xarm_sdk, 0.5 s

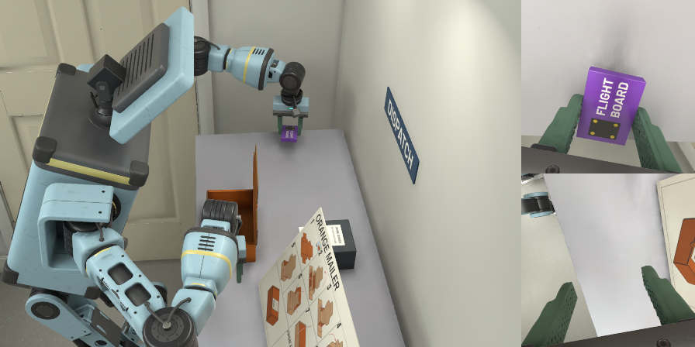R 339 -240 984, -1 0 -100, 100 0 -1, 68. L 577 424 912, -1 1 -100, -99 17 1, 51. Base. Camera 348 -1263 2200, 6 75 -65, 100 -8 0
right.set_servo_cartesian([338.9, -240.0, 984.5, -179.6, 0.1, 90.2])
right.set_gripper_position(522)
left.set_servo_cartesian([576.7, 424.4, 912.3, 179.6, 0.5, -99.8])
left.set_gripper_position(391)
base.move(0.0, 0.0, 0.0)

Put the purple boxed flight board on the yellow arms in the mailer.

right.set_servo_cartesian([338.2, -240.4, 984.6, -179.7, 0.0, 90.2])
left.set_servo_cartesian([576.4, 423.8, 912.6, 179.6, 0.5, -99.7])
left.set_gripper_position(367)
base.move(-124.5, -4.4, -0.1)
